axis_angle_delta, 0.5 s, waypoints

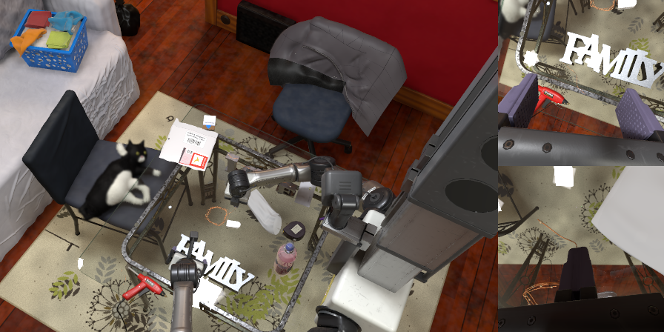R 536 -217 769, 0 0 -100, -98 -20 0, 0. L 525 157 1031, 29 -49 -82, -96 -15 -24, 94. Base. Camera 192 546 2482, 19 -47 -86, -89 -46 6

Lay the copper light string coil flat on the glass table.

right position: 4.0 0.0 0.1; rotation: 0.01 0.00 1.00 35.7; gripper: 0.0
left position: 0.0 0.0 0.0
